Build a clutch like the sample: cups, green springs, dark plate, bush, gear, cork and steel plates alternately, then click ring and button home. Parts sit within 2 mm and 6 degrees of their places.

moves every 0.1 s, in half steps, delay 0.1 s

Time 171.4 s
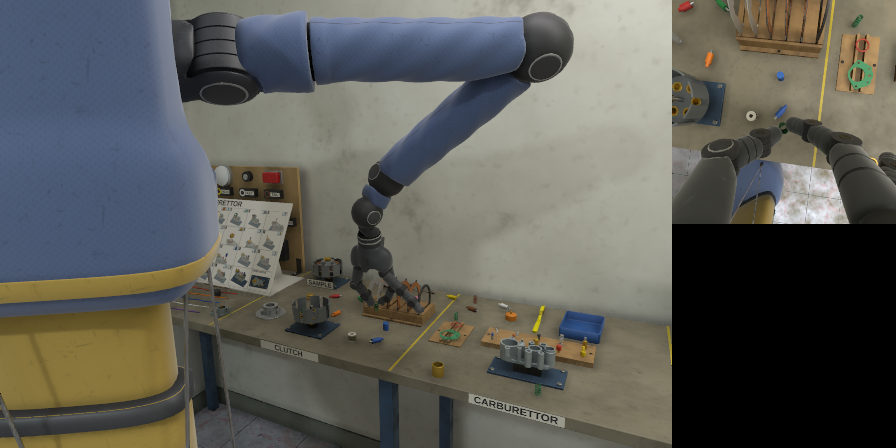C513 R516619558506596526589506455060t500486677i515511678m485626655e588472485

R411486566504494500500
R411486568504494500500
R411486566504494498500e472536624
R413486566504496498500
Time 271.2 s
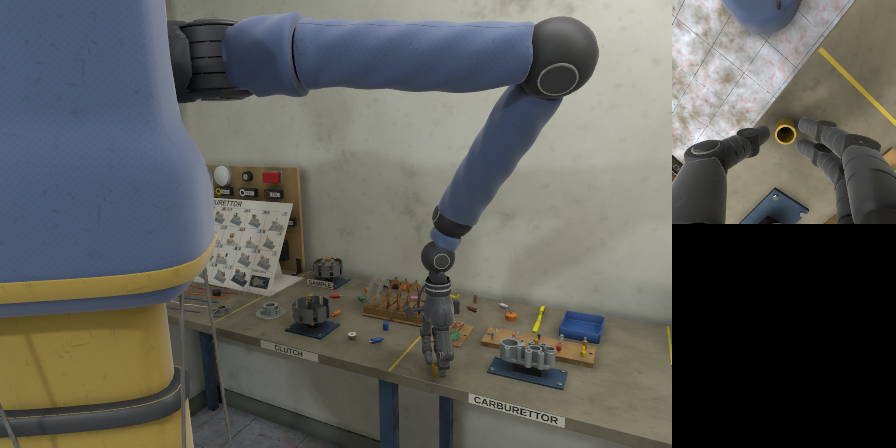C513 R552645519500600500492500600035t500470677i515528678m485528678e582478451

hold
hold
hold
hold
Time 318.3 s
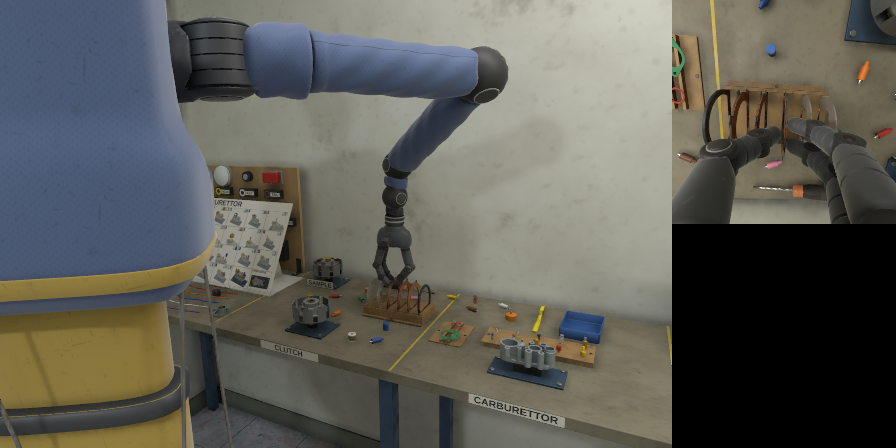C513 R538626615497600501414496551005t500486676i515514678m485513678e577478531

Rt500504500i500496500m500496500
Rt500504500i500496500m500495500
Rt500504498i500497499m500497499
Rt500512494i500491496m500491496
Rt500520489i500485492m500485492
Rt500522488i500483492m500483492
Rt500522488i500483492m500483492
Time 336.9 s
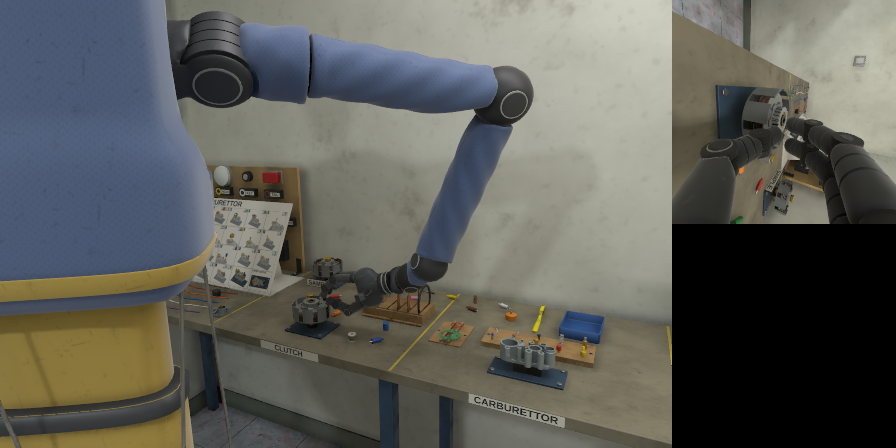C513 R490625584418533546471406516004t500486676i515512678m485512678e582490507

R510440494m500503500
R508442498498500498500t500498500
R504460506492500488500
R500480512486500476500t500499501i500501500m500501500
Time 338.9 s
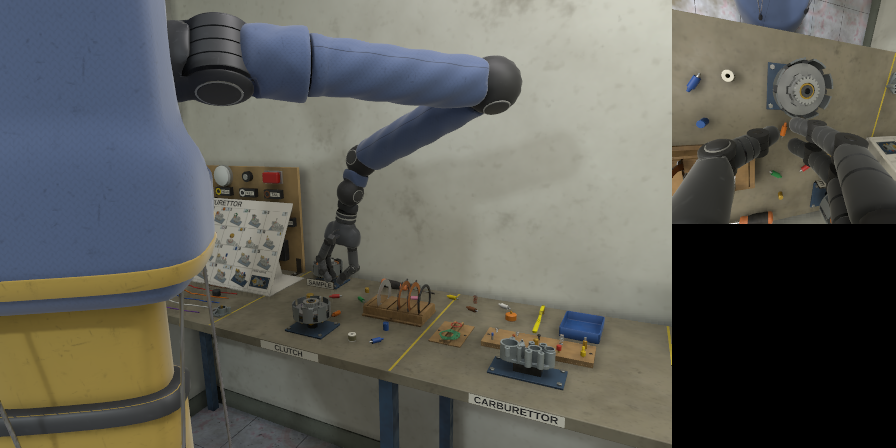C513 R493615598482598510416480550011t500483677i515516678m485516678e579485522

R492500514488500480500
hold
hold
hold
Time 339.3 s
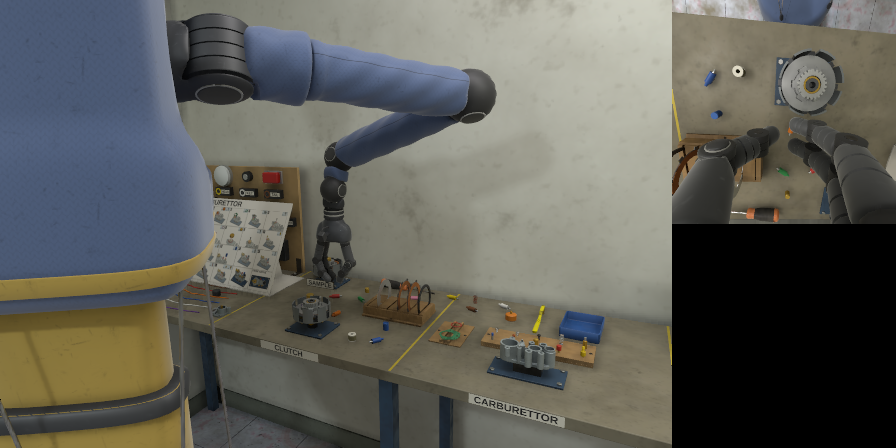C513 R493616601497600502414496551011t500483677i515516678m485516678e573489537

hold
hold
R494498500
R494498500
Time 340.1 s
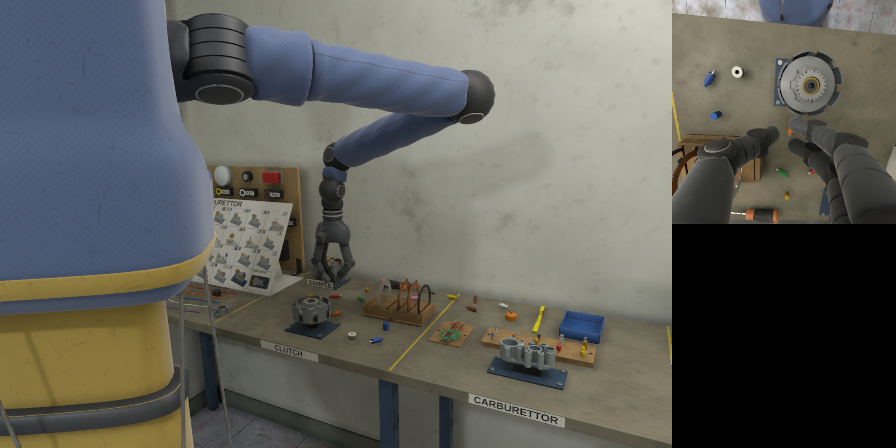C513 R492616601497600502414497551011t500483677i515516678m485516678e573490538

R560492509
R584490511
R596488514
R602486516
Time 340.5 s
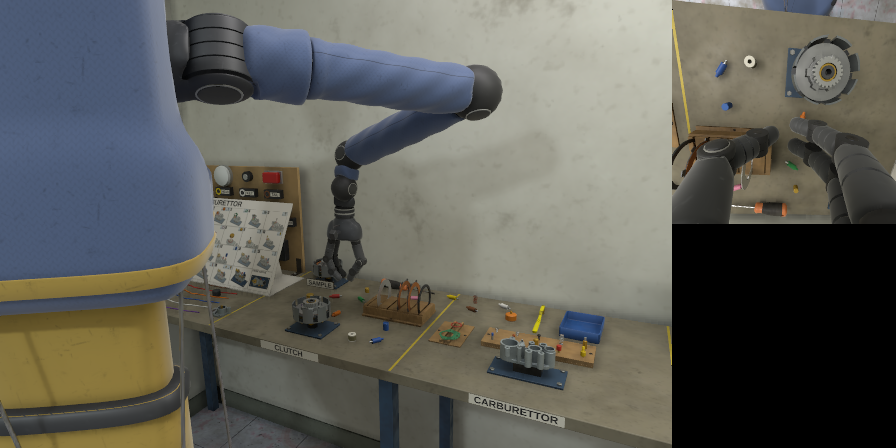C513 R503615603497600501414497551012t500482677i515517678m485516678e576487532

R600486516
R600486516
R600488516
R596490516
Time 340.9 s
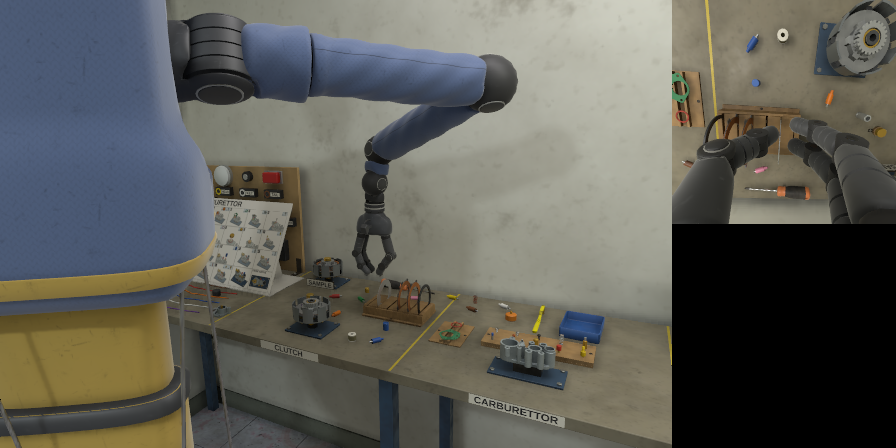C513 R526613607496600501414496551012t500482677i515517678m485516678e579483522

R588496514
R560516509
R528532502e498502510
R508524498
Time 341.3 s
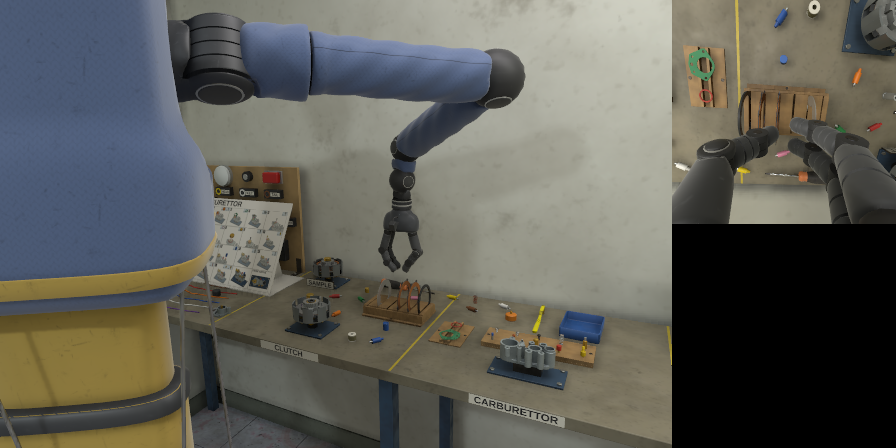C513 R544614611496600502414496551012t500482677i515517678m485516678e581481518

hold
hold
hold
R498498498
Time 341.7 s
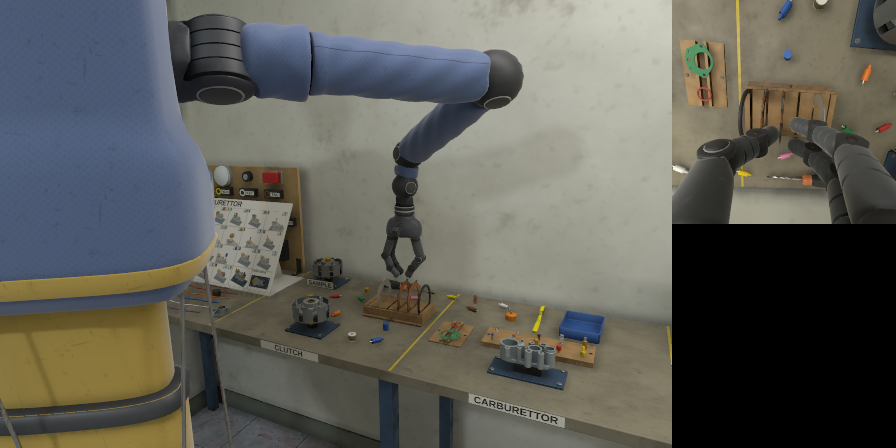C513 R545618611497600502414496551012t500482677i515517678m485516678e580481519

hold
hold
hold
R498496498
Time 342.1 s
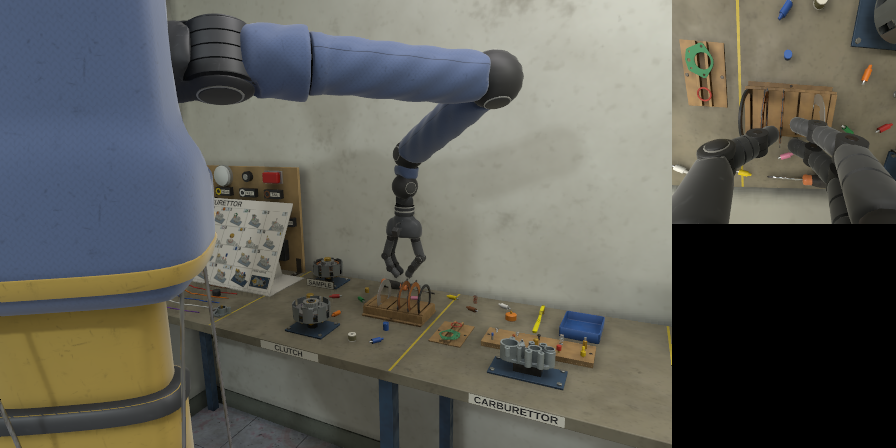C513 R545618611497600502414496551012t500482677i515517678m485516678e580481519

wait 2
R500512496
R502526494
R500526494
R500518494
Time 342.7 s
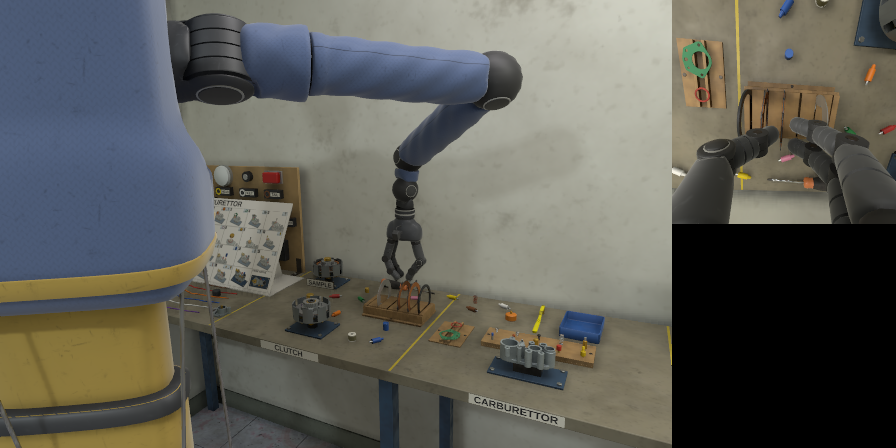C513 R546621611497600502414496551012t500482677i515517678m485516678e580482520

R498514496
R498512498
R498506498
R498500498
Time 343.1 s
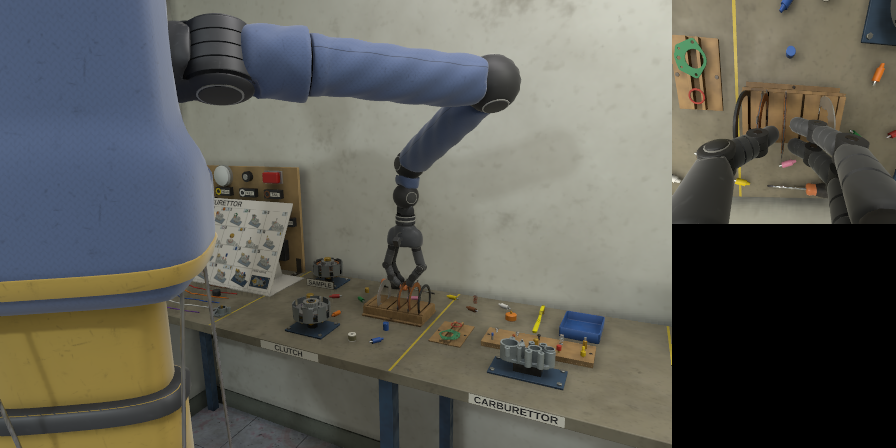C513 R546625610497600502414496551011t500482677i515517678m485516678e580484521

hold
hold
Rt500504500i500496500m500496500
Rt500505500m500495500
Ri500496500m500495500
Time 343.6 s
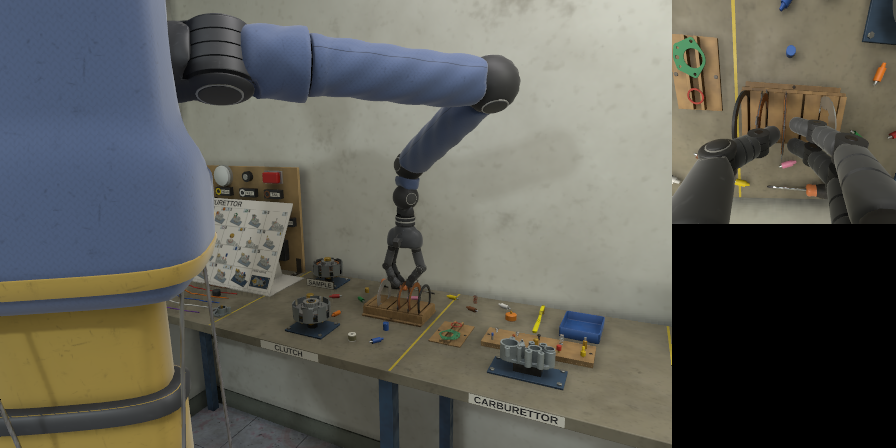C513 R546626610497600502414497551008t500485677i515515678m485514678e580484521

Rt500505500i500495500m500495500
Rt500505500m500495500
Rt500499500i500495500m500500499
Rt500505498i500497499m500495498
Rt500514493i500491495m500489495
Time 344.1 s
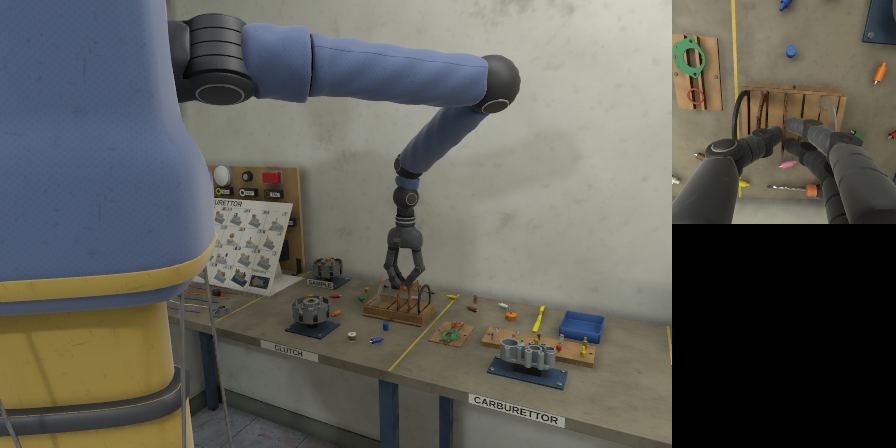C513 R546626610497600502414496551001t500488677i515511679m485511679e580484521

Rt500523488i500485492m500483492
Rt500524487i500483492m500482492
hold
Rt500522488
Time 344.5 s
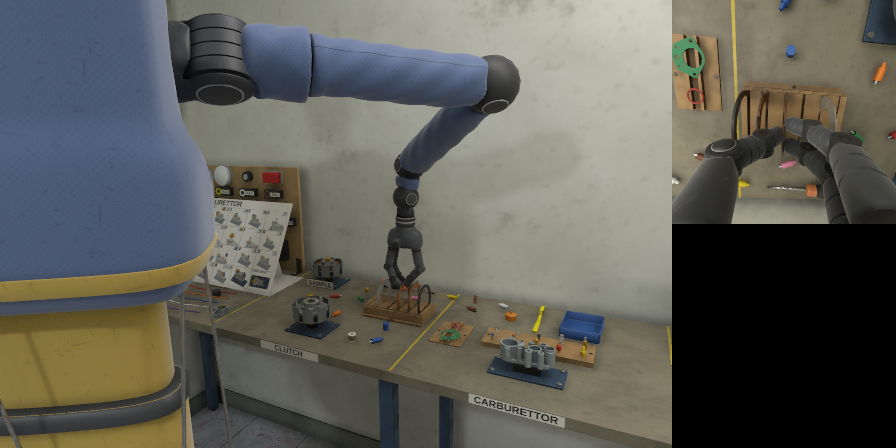C513 R546626610497600502414496551000t500490676i515510677m485510678e580484521

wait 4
R498494496
hold
hold
hold
R500486498
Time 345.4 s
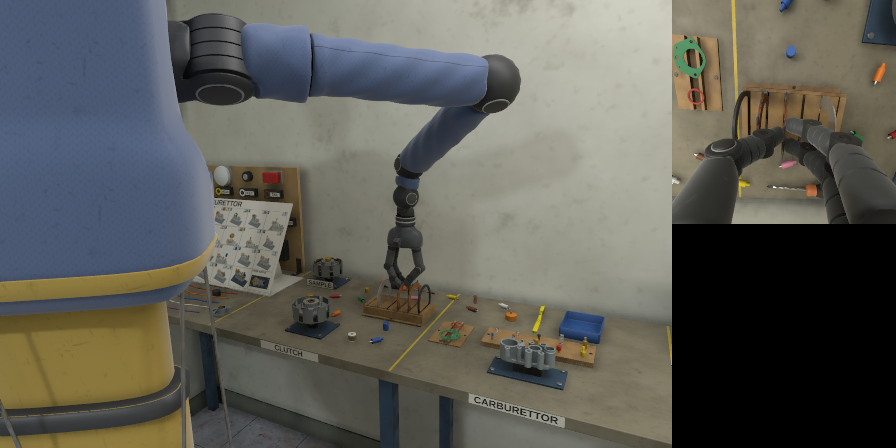C513 R546625610497600502414496551000t500490676i515510677m485510678e580484521

R500472498
R498456498
R496442498
R498422498
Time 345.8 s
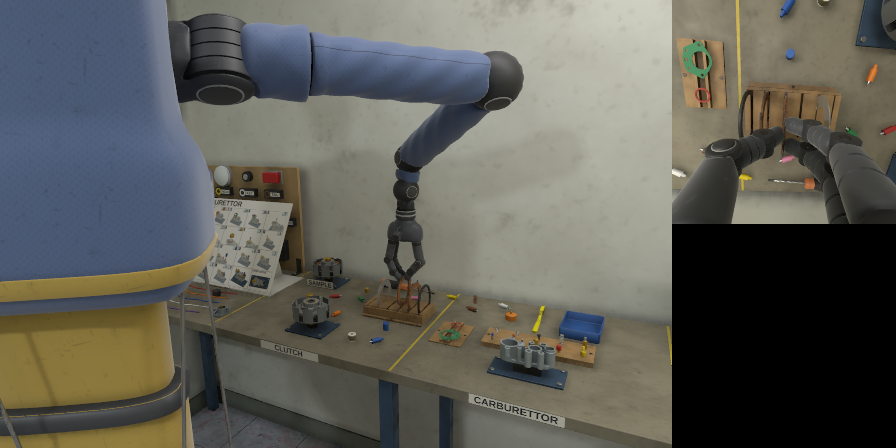C513 R546619610497600502414496551000t500490676i515510677m485510678e580482519

R496406498
R490402496500502500500
R480410492502502504500
R466444483510506512500
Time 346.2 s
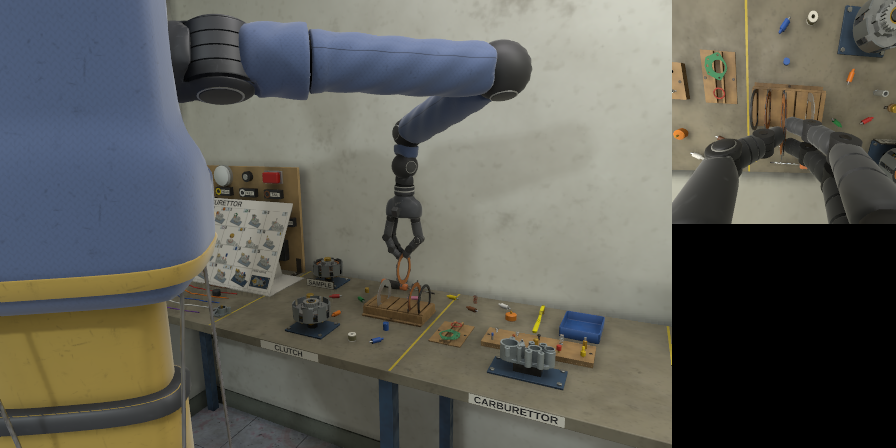C513 R545600610497600503414496551000t500490676i515510677m485510678e582478513

R454482473518508520500
R447502467524510526500
R439508467525510528500
R437512467526510526500
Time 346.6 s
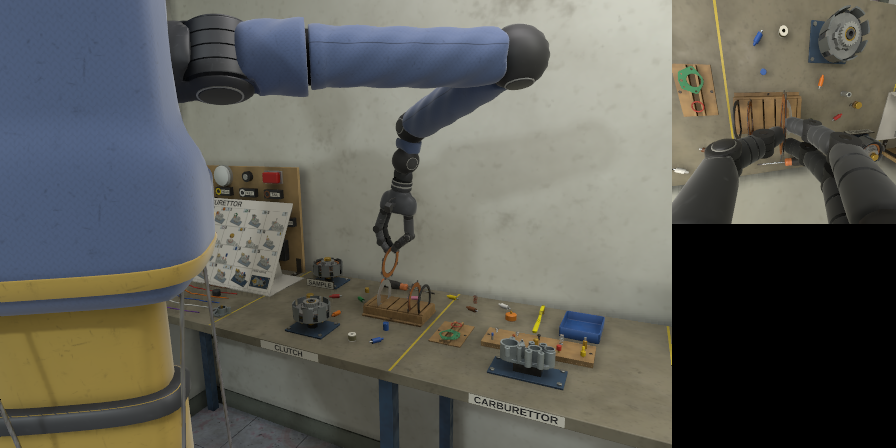C513 R535596605482597517420476555000t500490676i515510677m485510678e585473498

R435512467524510526500
R435514467523510528500
R435516465525510528500e501486438
R435518465526510526500e499496450
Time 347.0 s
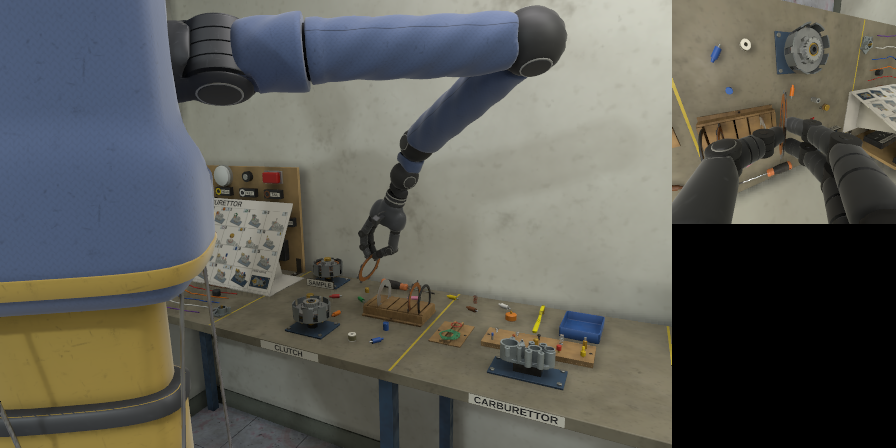C513 R520599599467588534431453555000t500490676i515510677m485510678e585468484

R433518467526510526500
R433518467526510526500
R431520467525510528500
R429522467525512528500
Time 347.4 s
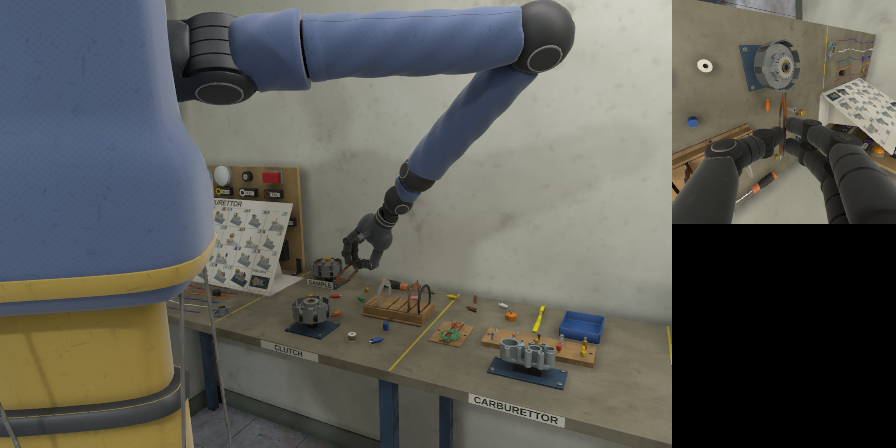C513 R506603592454573551446432549000t500490676i515510677m485510678e585467477

R429524467526512526500
R429524467526510526500
R429526467526510526500
R437536471524510522500
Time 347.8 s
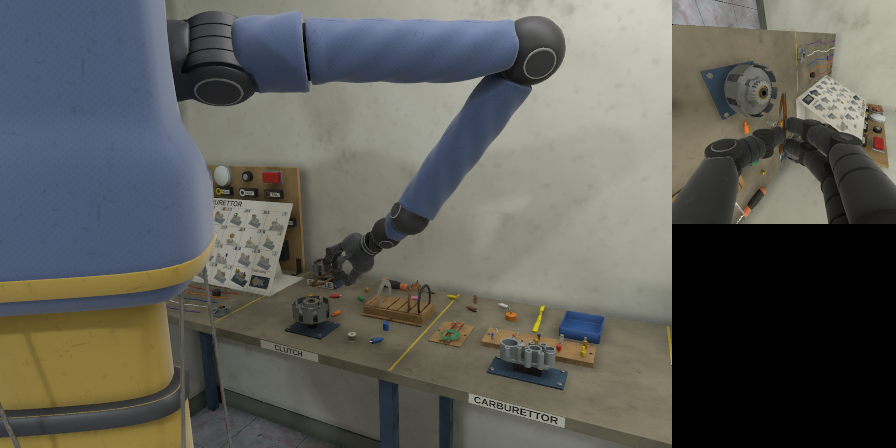C513 R491607586447553566465415540000t500490676i515510677m485510678e585472485

R446546477520508518500
R466550485512504512500
R484548490506502504500
R496530494
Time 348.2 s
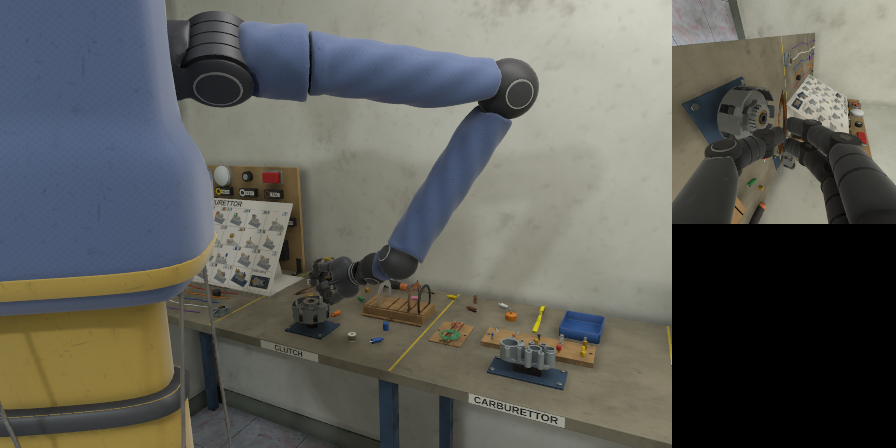C513 R482617583445539573477408532000t500490676i515510677m485510678e583487505

hold
hold
hold
hold
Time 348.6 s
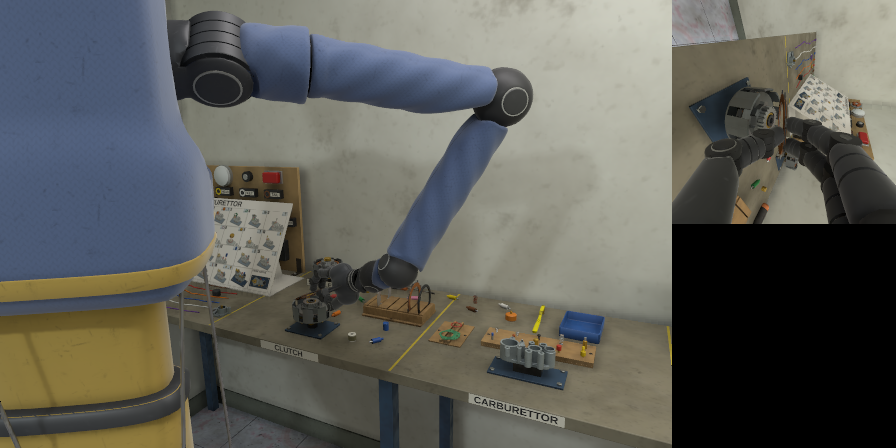C513 R482620583445539574477408531000t500490676i515510677m485510678e581491509

hold
hold
R498500498
hold
hold
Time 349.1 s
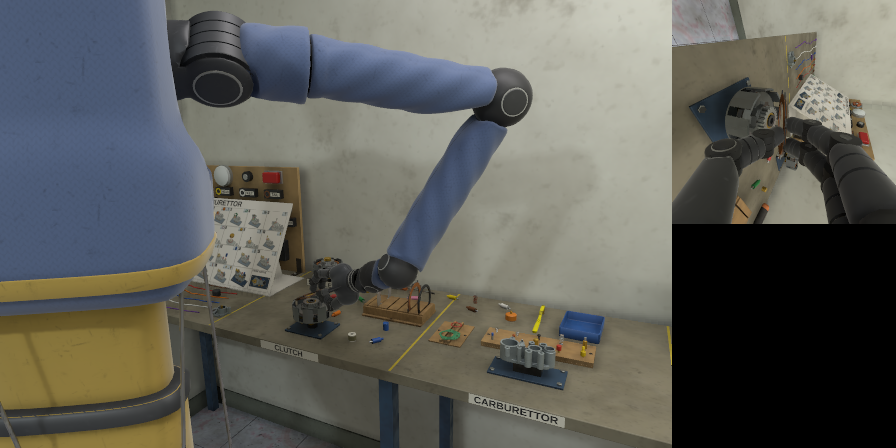C513 R482620583445539574477408531000t500490676i515510677m485510678e581492509

R498496498
hold
R496500500504500502500
R494510504510500506500e490538518
R494514504510500508500e488544518
R496514500506502506500e492532512
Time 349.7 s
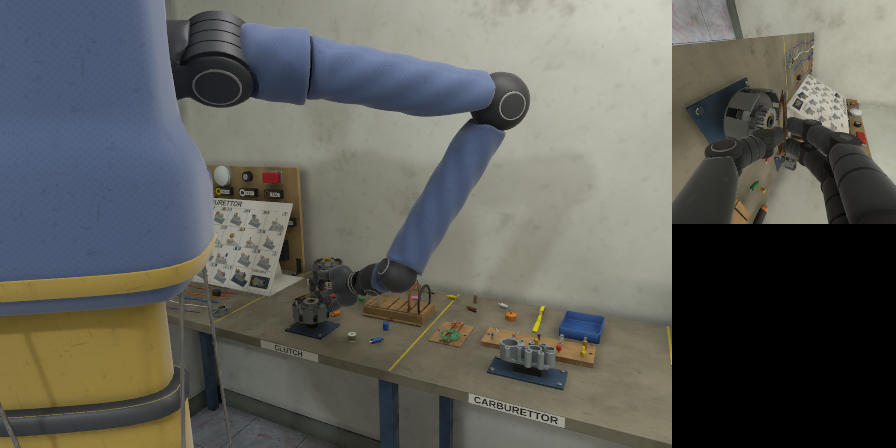C513 R481621583444535575479406528000t500490676i515510677m485510678e580495511

R496510500504502502500t500521489i500482491m500482491e494524506
R494510498e496518502
R496508498e498512500
R498510498e498512498
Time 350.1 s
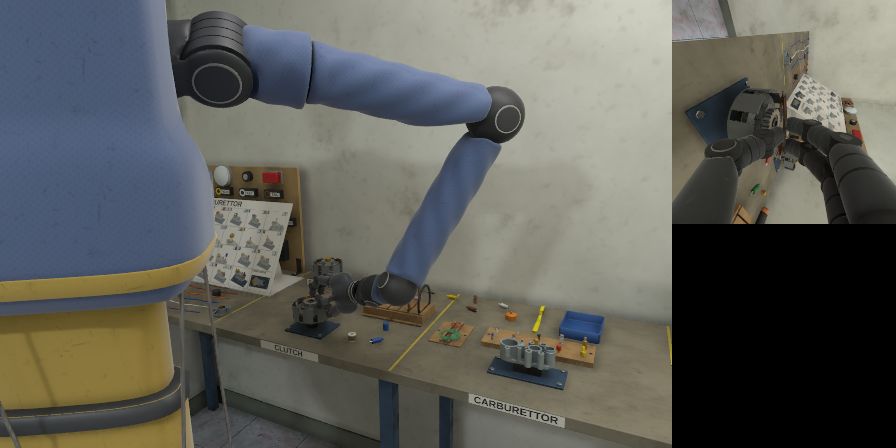C513 R481624584444532576481405526000t500490676i515510677m485510678e579500512

R500506500e498510496
hold
hold
hold
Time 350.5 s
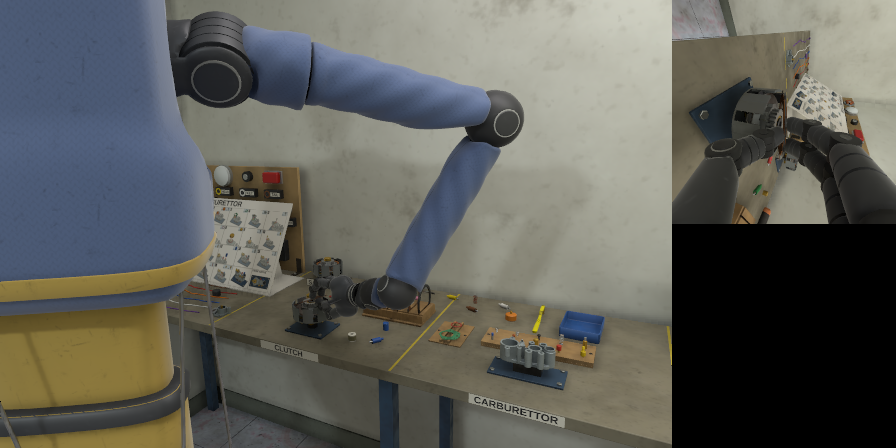C513 R481626584444532576481405526000t500490676i515510677m485510678e579502512

hold
hold
R498496496
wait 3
Rt500511495i500491496m500491496
R498496498t500499500i500499500m500499500
R498494496t500498500i500501500m500501500
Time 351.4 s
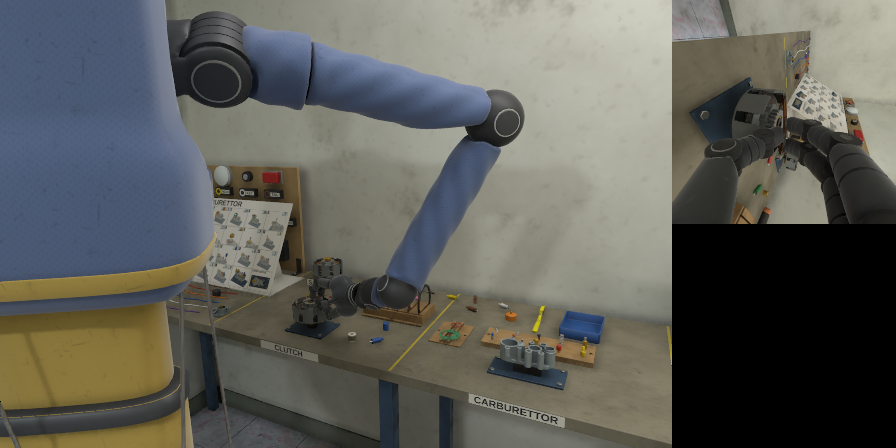C513 R481626584444532576481405526000t500490676i515511678m485510678e579502512

Rt500498500i500503500m500503500
Rt500498500i500504500m500504500
R500496496t500498500
R506496490m500502500
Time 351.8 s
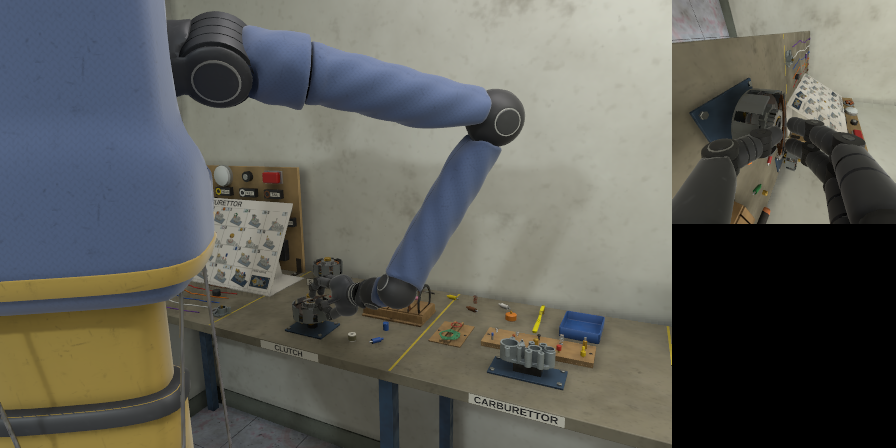C513 R481625583444532576481405526005t500486676i515514678m485513678e579502511

R510496482
R510496480
R508492480
R508476482
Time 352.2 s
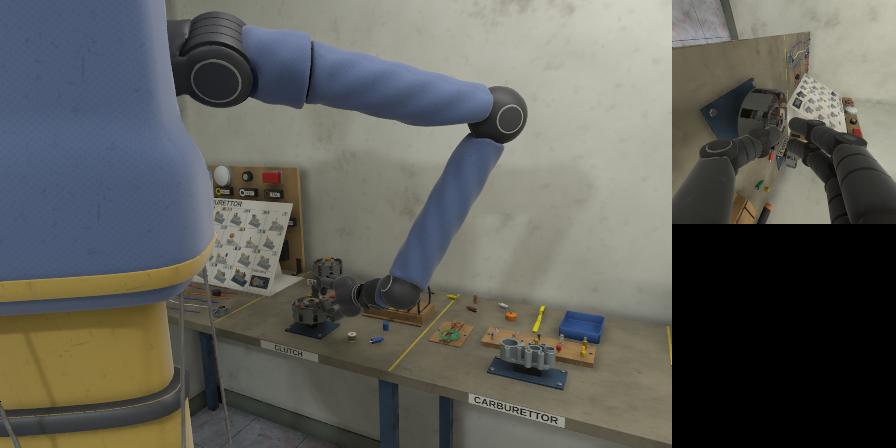C513 R483625580444532576481405526007t500485676i515515678m485514678e580500510

R508458486t500499500m500501500
R508444488t500498500
R508438490500498498500i500501500
R508456500490494490500m500501500
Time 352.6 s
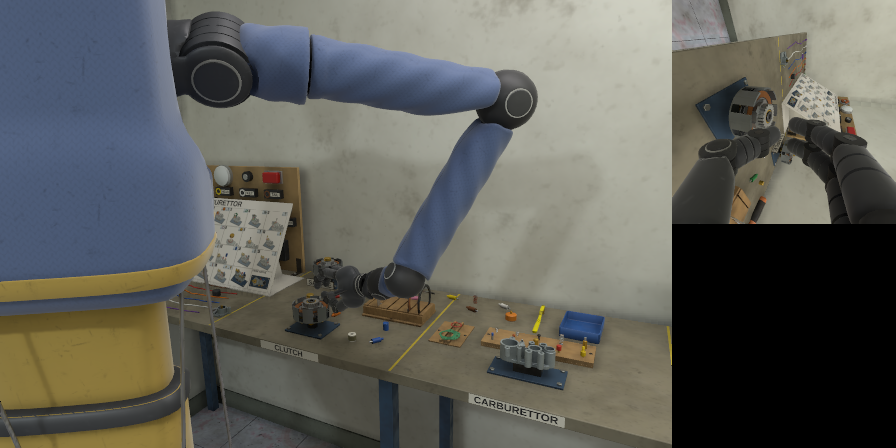C513 R485616577444532576481405526009t500484676i515515678m485515678e582493504

R506478512482492480500
R506490522476490476500
R506496524474488474500
R506498524474488474500
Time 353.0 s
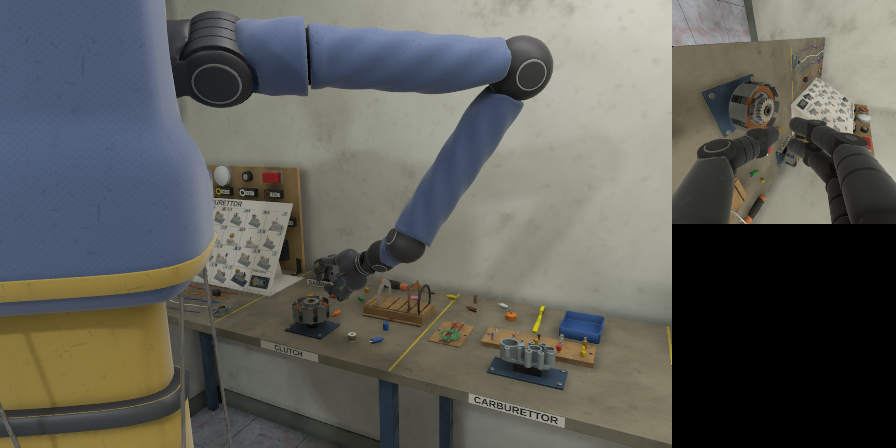C513 R487612581446550568466413536010t500483676i515516678m485516678e585479495

R506498524474490474500
R506496526475490472500
R504496526475488472500
R504498526474490474500
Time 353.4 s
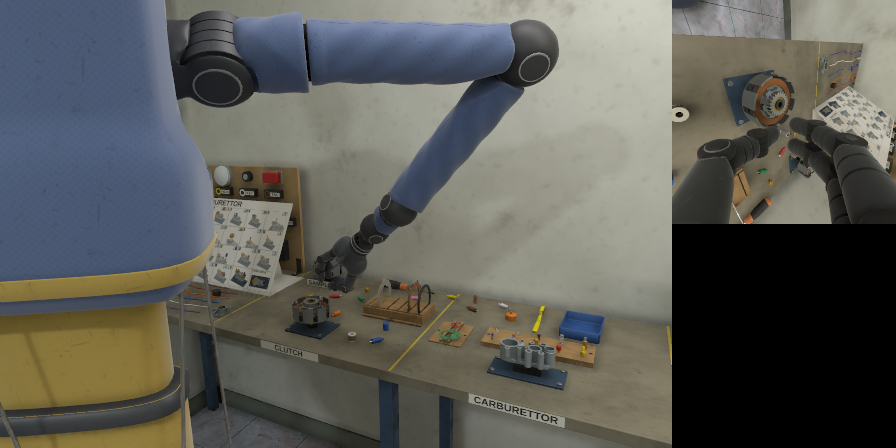C513 R489613586453571553446430547010t500483676i515516678m485516678e585472491

R504500526474490474500
R502500526472490474500
R502500526473490472500
R500500526475490472500
